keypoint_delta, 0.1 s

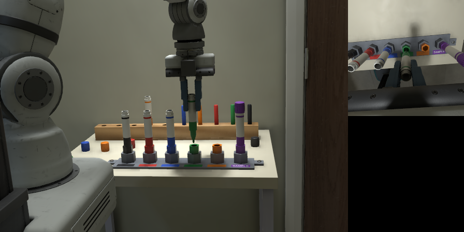R 32 206 989, 0 100 0, 99 0 -17, 18. Base. Camera 353, -1 23 97, 100 5 0

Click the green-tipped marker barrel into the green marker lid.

R499518501510500498494499501 B500500500
